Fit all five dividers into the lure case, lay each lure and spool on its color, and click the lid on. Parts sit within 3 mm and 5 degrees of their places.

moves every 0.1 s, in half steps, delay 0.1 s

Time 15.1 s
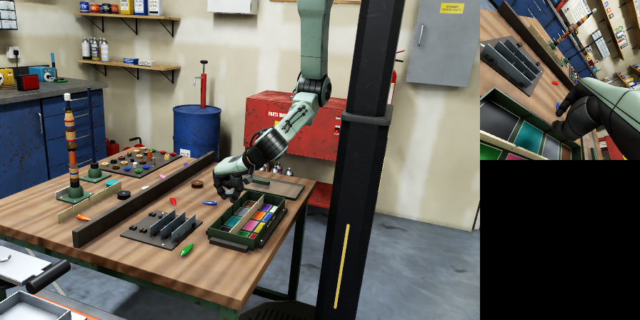C519 R496623524503595532414487549002t519541648i521572650m508552588r487548579e562544565

R422498514498498504500t500499500
R419498514498498504500
R412496513498498504500
R404496516498498504500
R394496517496498505500
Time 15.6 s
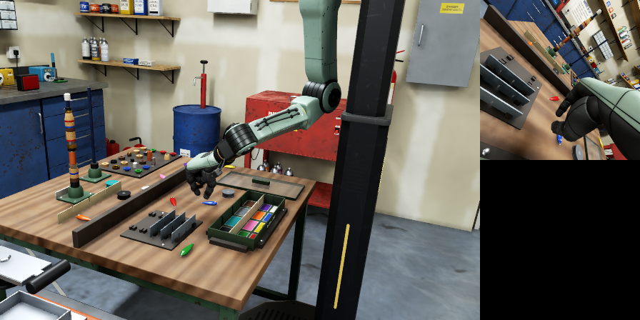C519 R474622527502596529414487549003t519540648i521572650m508552589r487548579e565546552

R386496520496498505500
R381496520498498504500
R380494521498496504500i500501500
R379494519495496503500
R379494519495498503500
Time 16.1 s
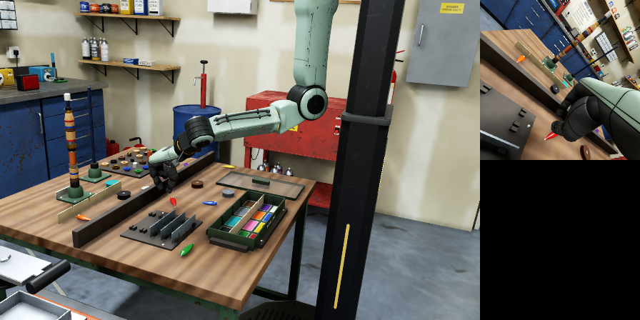C519 R443621533500597526413487547003t519540648i521572650m508552589r487548579e550549538

R380494521496498505500
R380494521496498505500
R380494518
R380494518497498502500t500499500
R392502518495498503500
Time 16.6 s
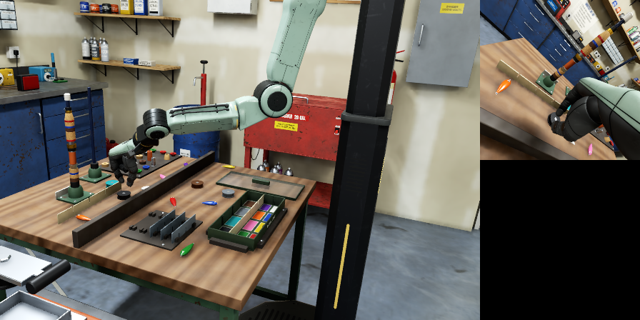C519 R411620539498598522412488547004t519540648i521573650m508552590r487548579e523547532

R409514515495498503500
R432524511
R462532507499498503500
R488534500
R499522498
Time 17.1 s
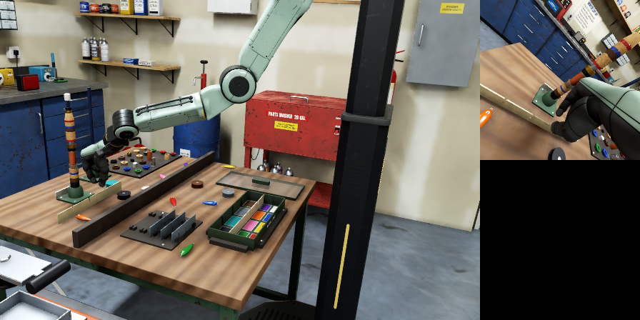C519 R389624543497598520412488546005t519539648i521573650m508552590r487548579e499538531

hold
hold
R502514499498500501500
R501528497
R499532498
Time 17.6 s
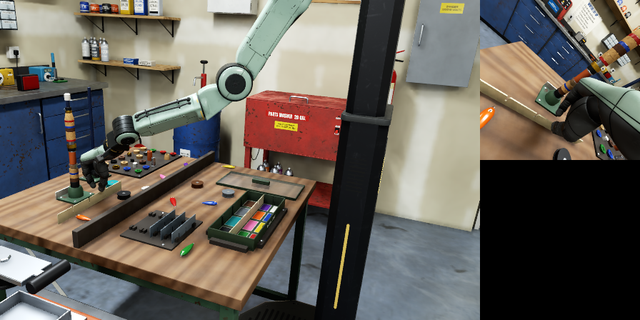C519 R389628542496598519412487545005t519539648i521573650m508552590r487548579e497536531

R499528498
R502518499
hold
hold
Rt500501500i500499500
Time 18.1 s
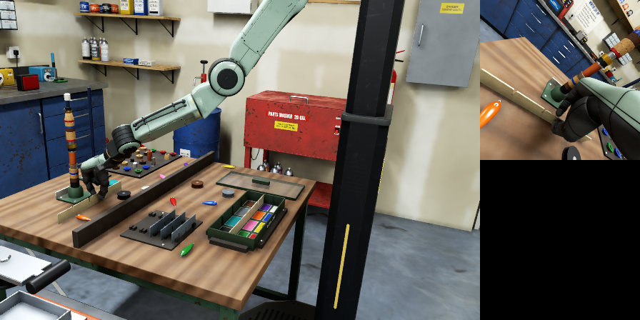C519 R389634542496598519412487545005t519539648i521573650m508552590r487548579e491533530

Rt500504500i500495500
hold
Rt500504500i500495500
Rt500504500i501495500
Ri501495500
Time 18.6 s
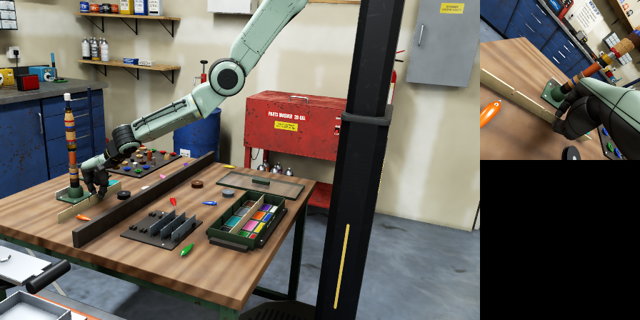C519 R389634542496598519412487545000t519543648i522568650m508552590r487548579e492533530

Rt500504500i501495500
Rt500504500
Rt500502499i500496498
Rt501507497i501491496m500500497r500501498
Rt501512495i502486494m500499496r500500496
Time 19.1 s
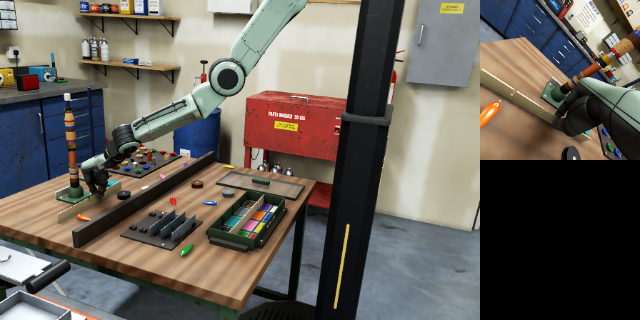C519 R389634542496598519412487545000t519546649i522563650m508552589r487548579e492533530

Rt501513495
Rm500500496r500500497
Rt502512496m500500496r500500497
Rm500500496r500500497
Rm500500496r500501497
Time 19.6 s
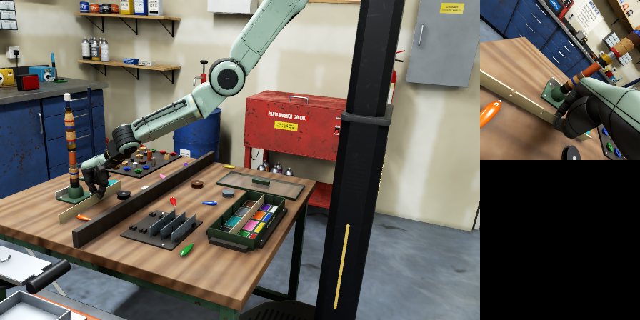C519 R389634542496598519412487545000t519547648i522563650m508552583r487549574e492533530

Rm500500496r500501497
R500496500
R500478500m500501497r500501497
R503458501
R510450501500492500500
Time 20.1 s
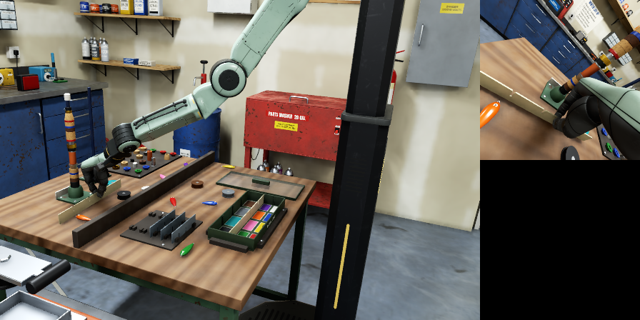C519 R389632542496598519412488545000t519547648i522563650m508552578r487550570e494535530

R517450501500484500500m500501499r500502498
R520452502500482500500
R521454504500480500500
R528470504500472500500
R535488504500464500500
